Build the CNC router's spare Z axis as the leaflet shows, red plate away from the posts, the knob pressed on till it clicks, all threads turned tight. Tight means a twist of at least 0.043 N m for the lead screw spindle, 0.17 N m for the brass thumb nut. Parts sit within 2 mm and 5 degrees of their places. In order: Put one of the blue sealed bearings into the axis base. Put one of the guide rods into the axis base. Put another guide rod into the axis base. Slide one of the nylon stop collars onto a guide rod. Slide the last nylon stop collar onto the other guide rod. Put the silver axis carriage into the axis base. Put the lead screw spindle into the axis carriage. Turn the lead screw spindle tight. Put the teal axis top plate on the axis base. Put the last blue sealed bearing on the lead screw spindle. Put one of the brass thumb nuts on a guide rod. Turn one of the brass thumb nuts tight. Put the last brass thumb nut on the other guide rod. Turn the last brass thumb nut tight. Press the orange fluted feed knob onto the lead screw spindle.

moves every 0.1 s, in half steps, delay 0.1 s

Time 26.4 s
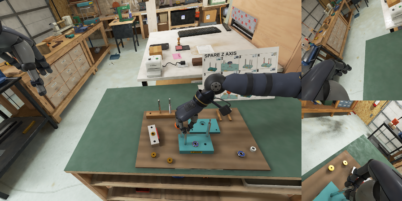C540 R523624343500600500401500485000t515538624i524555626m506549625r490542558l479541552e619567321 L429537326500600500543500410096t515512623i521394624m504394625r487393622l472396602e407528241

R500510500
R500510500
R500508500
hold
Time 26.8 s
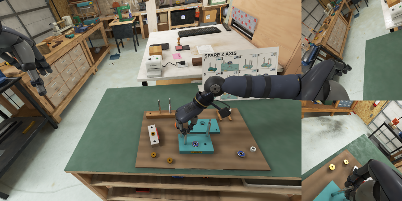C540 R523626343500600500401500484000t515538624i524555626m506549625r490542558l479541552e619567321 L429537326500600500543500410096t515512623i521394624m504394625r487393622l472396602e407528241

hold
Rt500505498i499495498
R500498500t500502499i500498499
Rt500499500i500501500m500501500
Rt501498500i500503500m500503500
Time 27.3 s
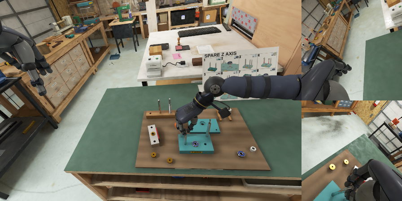C540 R523626343500600500401500484000t515537624i525556626m506549625r490542558l479541552e619567321 L429537327500600500543500410096t515512623i521394624m504394625r487393622l472396602e407528241

Rt500497500i500504500m500504500
Rt500496500i500504500m500505500
Rt500491500i500509500m500516500r500500502l500498502
Rt500494500i499507500m500513500l500498503
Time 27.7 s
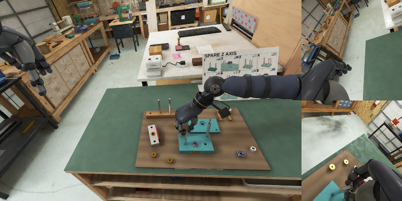C540 R523626343500600500401500484011t515532624i524562626m506556625r490542558l479541553e619567321 L429537326500600500543500410096t515512623i521394624m504394625r487393622l472396602e407528241

Ri499504500r500498506l501498503
R501496498t500497501i499502500m501504501r500499505l501498503
R501478498t500492501i500506500m501507501r500499505
R499456502t500493500r500500502l500500502
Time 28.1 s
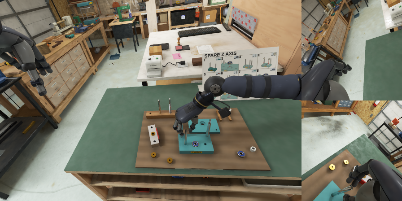C540 R523624343500600500401500484026t515526625i523568626m506567626r490540564l479538557e619567321 L429537327500600500543500410096t515512623i521394624m504394625r487393622l472396602e407528241

R495436513500504500500m500505500r500500502
R488432530500512500500
R470450562500532500500l500501501
R456474591500552500500e455492525
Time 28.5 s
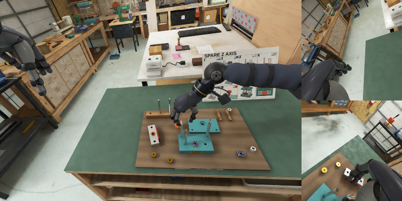C540 R520611350500600500400500496036t515521624i524572626m506572626r490540566l479539558e617563325 L430537326500600500543500410096t515512623i521394624m504394625r487393622l472396602e407528241

R449492605500560500500l500500501
R446498606500560500500l500500501
R446500606502560501500
R448500607502560501500
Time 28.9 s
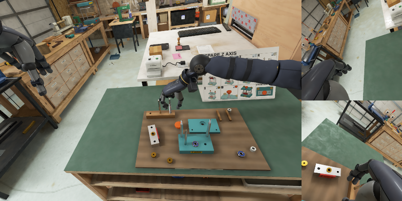C540 R509610373500600499408500539036t515521624i524572626m506572626r490540566l478539559e602563330 L429537327500600500543500410096t515512623i521394624m504394625r487393622l472396602e407528241

R448502607502562501500
R450506603502560501500
R459520583502546501500
R472532556503530499500
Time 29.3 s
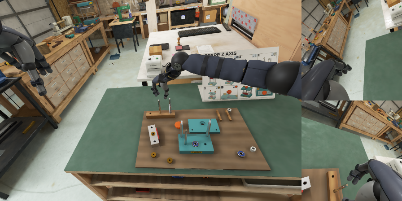C540 R498612394499600499431501573036t515521624i524572626m506572626r490540566l478539560e582562332 L429537326500600500543500410096t515512623i521394624m504394625r487393622l472396602e407528241

R486538527504516499500
R497534508
R502522501
R502508501
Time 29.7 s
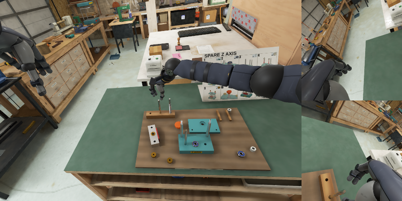C540 R497618398500600500437500577036t515521624i524572626m506572626r490540566l478539560e576564331 L430537326500600500543500410096t515512623i521394624m504394625r487393622l472396602e407528241

hold
hold
R500516500t500504500i500495500m500495500
R502530501498500499500i500494500m500494500
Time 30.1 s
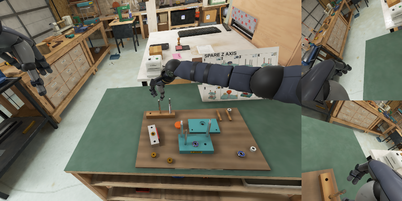C540 R496620398500600500437499577034t515522624i524571626m506572626r490540566l478539560e576564331 L429537326500600500543500410096t515512623i521394624m504394625r487393622l472396602e407528241

R503536499t500504500i500494500m500494500
R500532500t500504501i500494500m500494500
R500526500t500503501i500494500m500494500
R500518500t500504500i500494500m500494500
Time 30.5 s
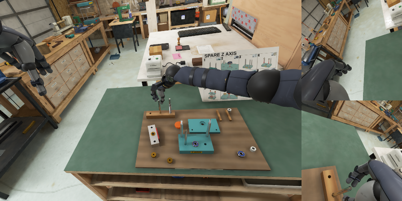C540 R497627398500600499437500577021t515527625i524563626m506563626r490540566l478539560e573566329 L429537327500600500543500410096t515512623i521394624m504394625r487393622l472396602e407528241

Rt500506500i500494500m500494500
Rt500507500i500494500m500494500
Rt500506500i500494500m500494500
Rt500506499i500493499m500494499
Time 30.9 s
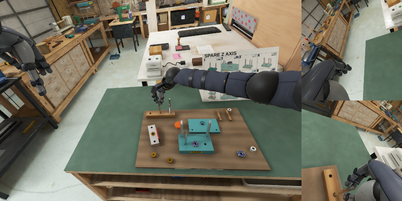C540 R497628398500600500437500577007t515534625i524556626m506556626r490540566l478539560e573566329 L429537326500600500543500410096t515512623i521394624m504394625r487393622l472396602e407528241

R500500500t500506499m500494499
Rt500502499i500498499m500499499
Rt500507498i499498499m500498499r500500499l500500499
Rt500509497i499497499m500497498r500500497l501500497
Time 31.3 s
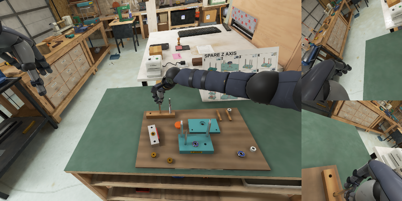C540 R497628398500600500437500577002t515536624i524553625m506554625r490540566l478539559e573566329 L429537326500600500543500410096t515512623i521394624m504394625r487393622l472396602e407528241

hold
Rt501507498i499496499r500500497l501501497
Rm499496498r500500497l501500498
Rl500500498
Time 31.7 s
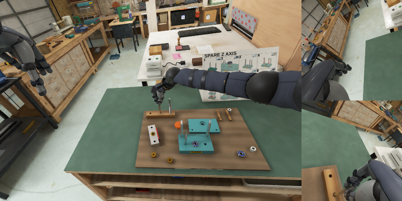C540 R497628398500600500437500577001t515537624i524552626m507553625r490540562l479539556e573566329 L429537326500600500543500410096t515512623i521394624m504394625r487393622l472396602e407528241

R500498500r500500497l500500498
R500486500
R501472498e513486511
R506456494r499501498l500501499
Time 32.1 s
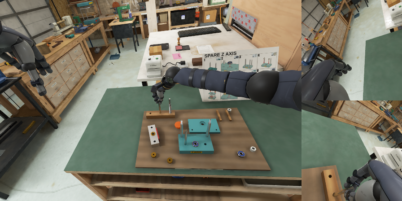C540 R496625398500600500437500577001t515537624i524552626m506553625r491540560l479539554e574565330 L429537327500600500543500410096t515512623i521394624m504394625r487393622l472396602e407528241

R517452482500498500500
R535464461500492500500
R553482438498488499500
R567492422498486499500r500501499l500501499
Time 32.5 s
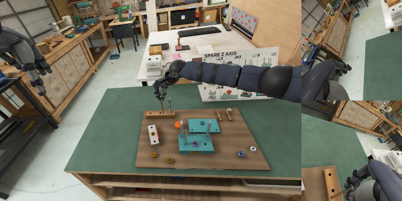C540 R503618390500600500433500574001t515537624i524552626m506553625r490541558l478541553e589566330 L429537327500600500543500410096t515512623i521394624m504394625r487393622l472396602e407528241

R572494413500486500500
R575496412498484499500
R573496411498484499500
R572494413498484499500e599482471
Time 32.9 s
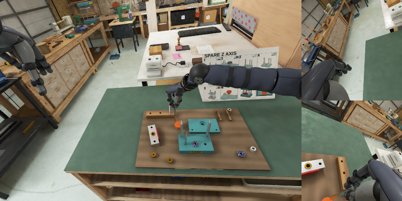C540 R519616372500600501425500566001t515537624i524552626m506553625r490542557l478541552e612567325 L430537327500600500543500410096t515512623i521394624m504394625r487393622l472396602e407528241

R572494413498484499500e598472468
R572496413498484499500
R572496415497486501500
R563496427497486501500
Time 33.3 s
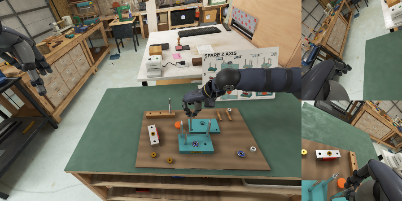C540 R535615353500600501418500558001t515537624i524552626m506553625r490542557l478541552e632561317 L429537327500600500543500410096t515512623i521394624m504394625r487393622l472396602e407528241

R553496438498488499500
R540500450498490499500i498495498m500498499r500501500
R529504464498492499500
R518508479
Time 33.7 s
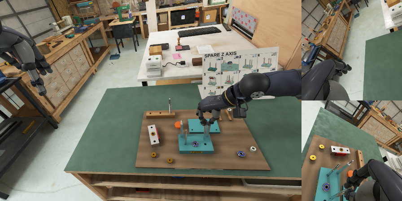C540 R544615342500600500414500551001t515537624i524552626m506553625r490542557l478541552e642554311 L430537326500600500543500410096t515512623i521394624m504394625r487393622l472396602e407528241

R508510490
R501506496
hold
hold
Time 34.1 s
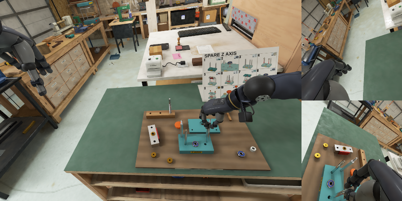C540 R545616341500600500414500551001t515537624i524552626m506553625r490543558l478541552e643554310 L429537327500600500543500410096t515512623i521394624m504394625r487393622l472396602e407528241

R500502500
R498504499
R496506499
R496506501
